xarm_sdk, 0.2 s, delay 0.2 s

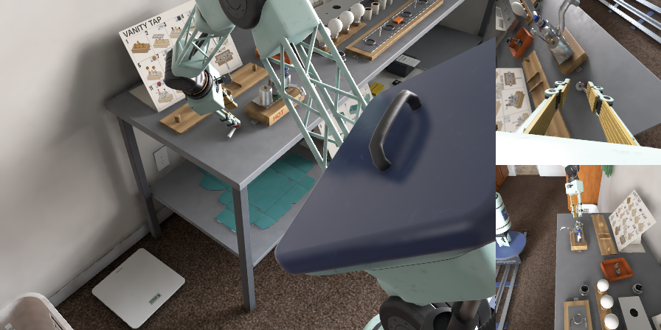R 855 -350 895, 9 -58 -81, -67 57 -48, 46. Base. Camera -39 521 1842, 50 -52 -69, -75 -66 -5
arm.set_servo_cartesian([855.3, -350.4, 894.9, -149.3, -19.7, -141.6])
arm.set_gripper_position(223)
base.move(0.0, 0.0, 0.0)

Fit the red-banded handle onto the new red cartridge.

arm.set_servo_cartesian([861.9, -358.5, 875.6, -150.6, -45.2, -119.5])
